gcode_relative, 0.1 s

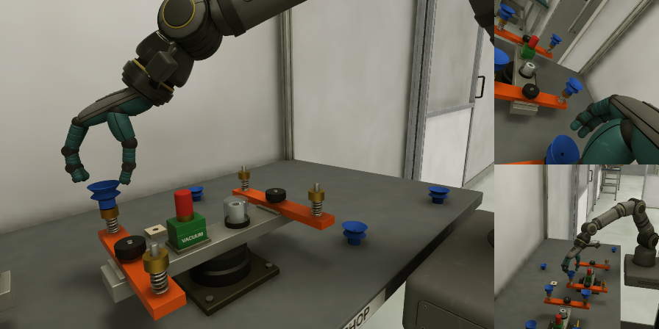R 447 431 160, -2 16 -99, 67 74 11, 45, tips 12 11 104, 18 68 105, 3 69 105. Base. Camera 58 506 247, 76 -61 -23, -63 -77 -6

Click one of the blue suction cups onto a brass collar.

G91 G1 X0.0 Y0.0 Z0.0 A-2.5 B0.0 C-0.5 S45.9
